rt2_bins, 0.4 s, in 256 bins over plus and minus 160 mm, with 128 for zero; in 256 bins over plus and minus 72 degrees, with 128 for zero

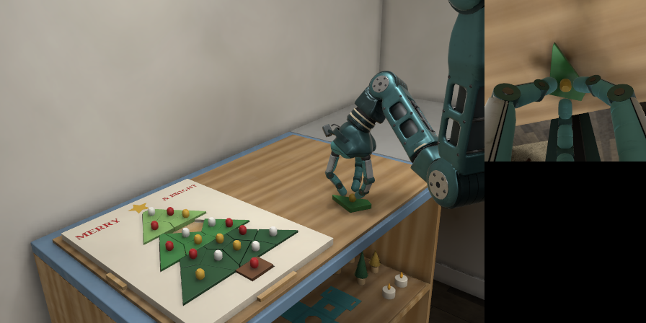R 357 -46 52, 0 0 -100, -64 -77 0, 24, tips 0 -20 152, 18 10 153, -18 10 152. Base. Camera -279 785 566, 72 -58 -39, -64 -76 -6

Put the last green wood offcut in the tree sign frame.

0 128 128 118 128 127 128 213 128 128 128 128 128 128 128 128 128 128 128 128
